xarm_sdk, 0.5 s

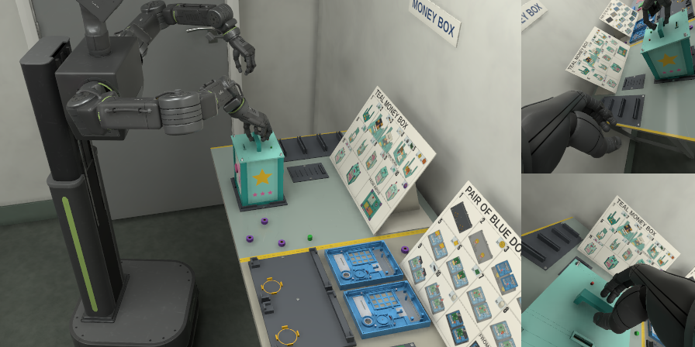R 496 -27 203, -1 6 -100, 98 18 0, 22, tips 13 22 105, 20 57 105, 5 56 105, -8 34 50, -18 34 46. L 431 326 259, 0 0 -100, -88 48 0, 15, tips 13 -25 104, 20 -53 105, 5 -53 105, -8 -34 55, -18 -33 50. Base. Camera 594 -1472 1092, -5 82 -58, 100 5 -2
right.set_servo_cartesian([495.8, -26.8, 203.4, 179.8, -3.2, 100.4])
right.set_gripper_position(236)
right.move_thumb(12.7, 21.7, 104.6)
right.move_index(19.6, 57.0, 105.3)
right.move_middle(5.4, 56.4, 105.2)
right.move_ring(-8.1, 34.5, 50.3)
right.move_little(-18.4, 34.0, 46.1)
left.set_servo_cartesian([431.1, 326.5, 259.4, 180.0, -0.1, -118.6])
left.set_gripper_position(156)
left.move_thumb(12.6, -25.5, 104.4)
left.move_index(19.8, -53.1, 105.2)
left.move_middle(4.9, -52.6, 104.9)
left.move_ring(-8.0, -34.3, 55.1)
left.move_little(-18.3, -33.1, 49.7)
base.move(0.0, 0.0, 0.0)

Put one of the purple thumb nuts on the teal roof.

right.set_servo_cartesian([495.7, -26.6, 223.0, 179.8, -3.2, 100.4])
right.set_gripper_position(235)
right.move_thumb(12.8, 21.2, 104.6)
right.move_index(19.5, 56.2, 105.1)
right.move_middle(5.3, 56.5, 105.1)
right.move_ring(-8.1, 33.4, 55.2)
right.move_little(-18.0, 33.0, 48.8)
left.set_servo_cartesian([431.1, 326.7, 259.4, 180.0, -0.1, -118.6])
left.move_thumb(12.9, -25.0, 104.4)
left.move_index(19.8, -52.6, 105.3)
left.move_middle(4.9, -52.5, 104.7)
left.move_ring(-8.1, -34.4, 54.4)
left.move_little(-17.7, -32.9, 49.3)
base.move(0.1, 0.1, 0.0)
